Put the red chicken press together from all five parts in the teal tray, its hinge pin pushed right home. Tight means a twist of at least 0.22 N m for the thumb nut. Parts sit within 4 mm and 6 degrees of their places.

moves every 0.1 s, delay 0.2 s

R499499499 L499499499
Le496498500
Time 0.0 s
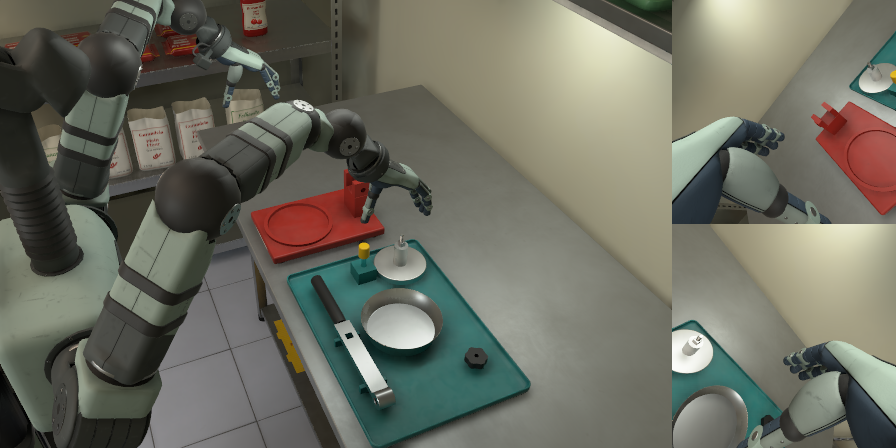C540 R522662451501600500592499538081t513490603i518589604m503590605r489590602e461605383 L458649522500600500408500462081t513510603i518411604m503411605r489410602e419600453

Le488495500
Le482493500
Le480492501
Le484494501
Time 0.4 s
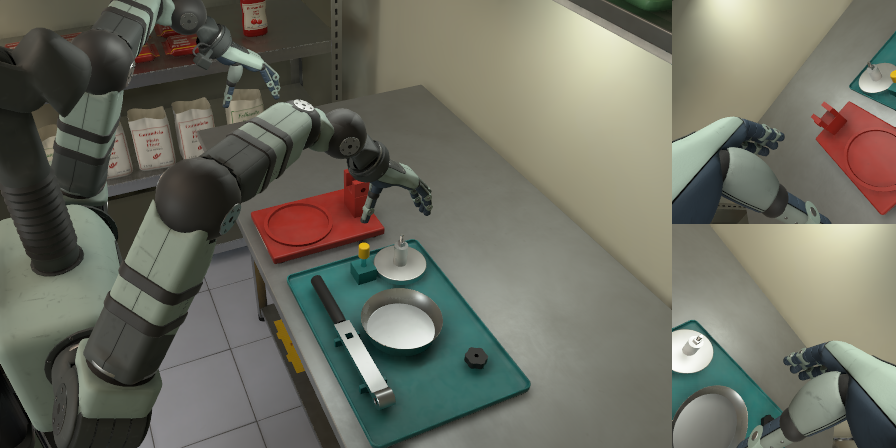C540 R522662451500600500592500538081t513490603i518589604m503590605r489590602e461605383 L458649522500600500408500462081t513510603i518411604m503411605r489410602e416599453

hold
hold
hold
hold
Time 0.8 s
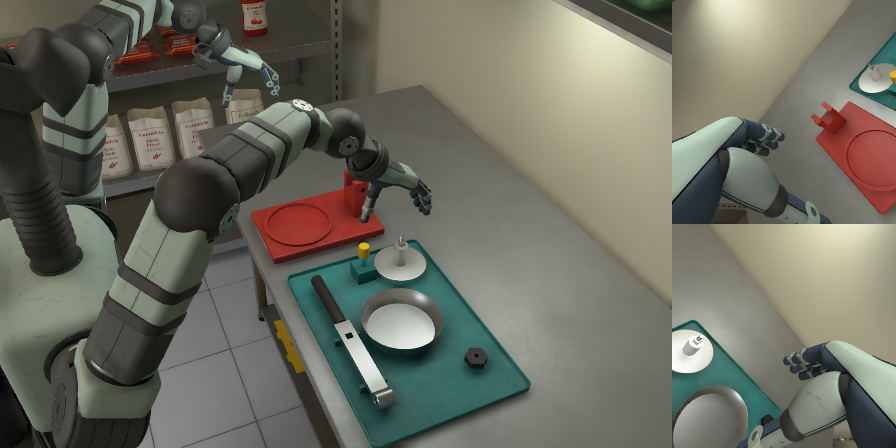C540 R522662451501600500592500538081t513490603i518589604m503590605r489590602e461605383 L458648522500600500408500462081t513510603i518411604m503411605r489410602e410596453

hold
B499502504
B496509516
B490518533
B485526549
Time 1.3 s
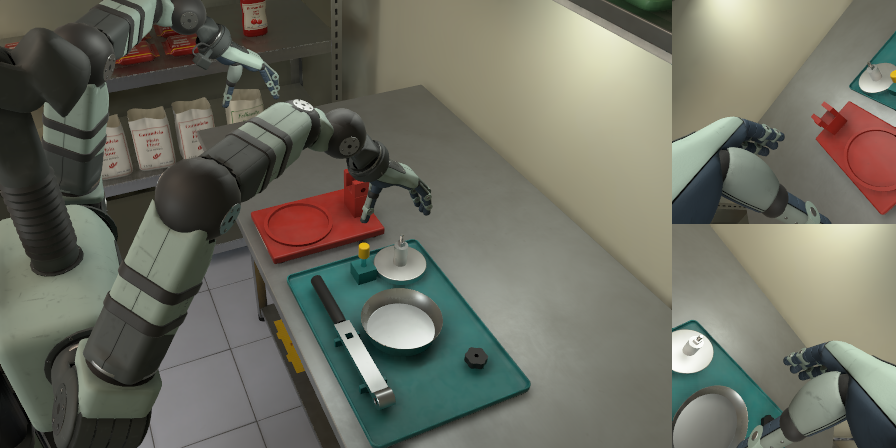C540 R522662451500600500592500538081t513490603i518589604m503590605r489590602e461605383 L457648522500600500408500461081t513510603i518411604m503411605r489410602e409596454

R494498504 B482531561
B480535568
L499500499 B479536568
B480534564
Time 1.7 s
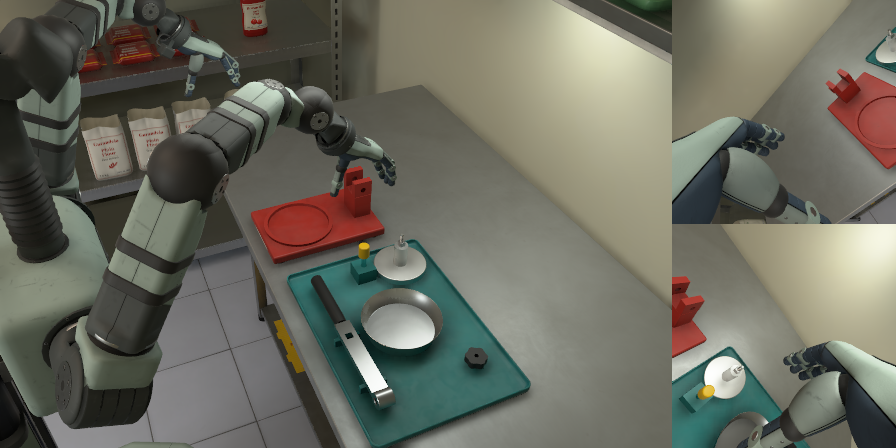C540 R506662475500600500586500550081t513490603i518589604m503590605r489590602e454605399 L432648537499600500414500450081t513510603i518411604m503411605r489410602e393596462

B483529556
B487522543
B493513526
hold
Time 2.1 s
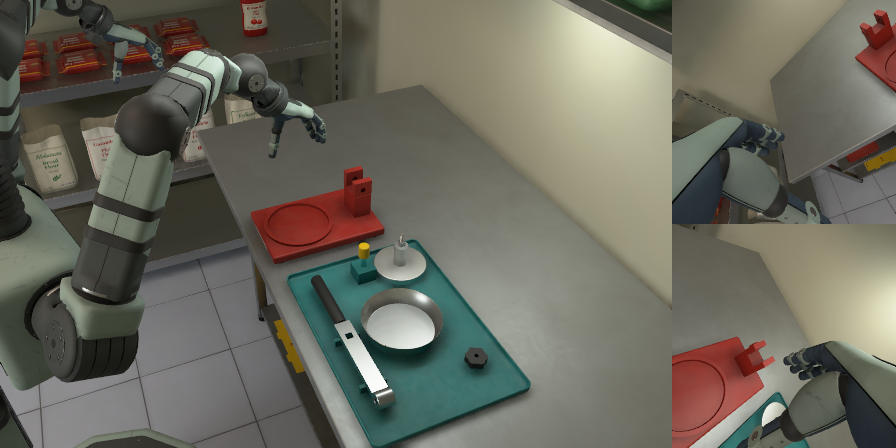C540 R476662505501600500576500565081t513490603i518589604m503590605r489590602e440605420 L392649552500600500424500435081t513510603i518411604m503411605r489410602e369596471

hold
hold
hold
hold
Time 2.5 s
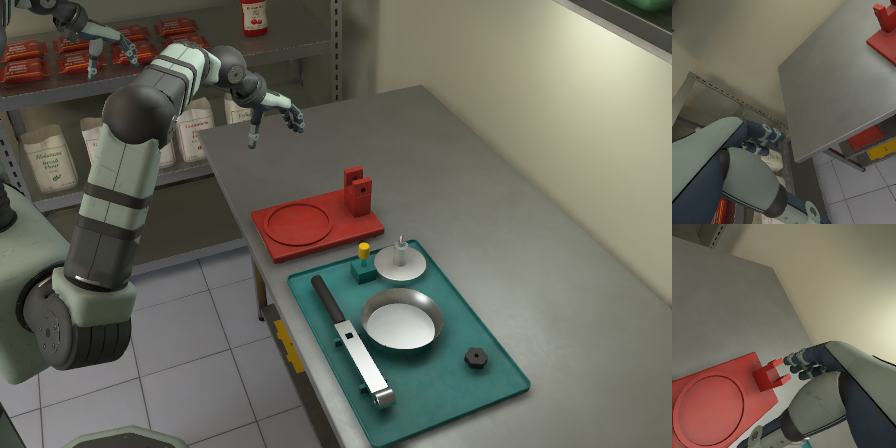C540 R470662510500600500573500569081t513490603i518589604m503590605r489590602e437605425 L384648553499600500427500431081t513510603i518411604m503411605r489410602e363596472

hold
hold
hold
hold
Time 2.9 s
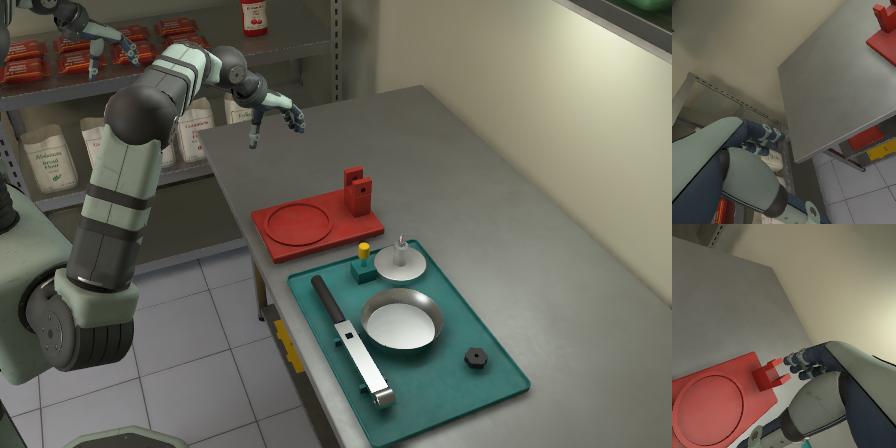C540 R469662511501600500573499569081t513490603i518589604m503590605r489590602e436605425 L383649554500600500427500431081t513510603i518411604m503411605r489410602e363596472

hold
R503498492502498499500t500501500i500499500m500499500r500499500
R509496483503496499500t500504501i500496501m500496500r500496500
R518495471505494498500t500507501i500493501m500492500r500492500
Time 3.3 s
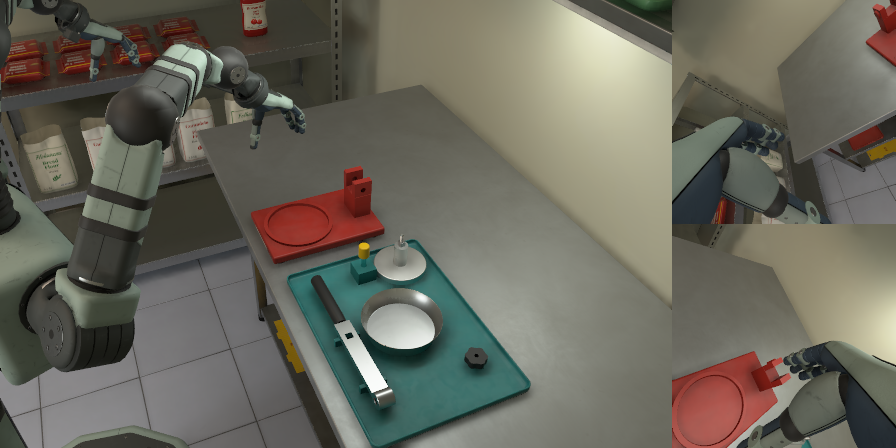C540 R469662510500600500573500569081t513490603i518589604m503590605r489590602e436605425 L383649554500600500427500431081t513510603i518411604m503411605r489410602e363596472

R524496462507491497500t500509501i500491501m500490500r500490500
R527499456508489497500t500511500i500490500m500489500r500490500
R529501454508489496500t500511500i500490500m500489500r500490500
R530503453508489496500t500511500i500489500m500489500r500489500
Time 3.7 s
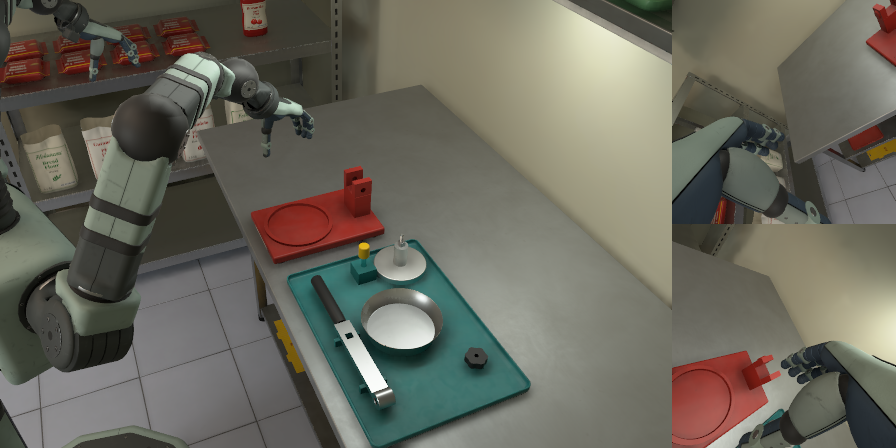C540 R477661498504600509564491576069t513498605i518580606m503580605r490580602e447602404 L383649554500600500427500431081t513510603i518411604m503411605r489410602e363596472

R529504453509489496500t500511500i500489500m500489500r500489500
R529507453509488497500t500505500i500499500m500499500r500495500
R529508453508488496500t501515498i500494499m500497499r500496500e529538438
R529510453508489496500t499500500i500497500m500497500e531553439
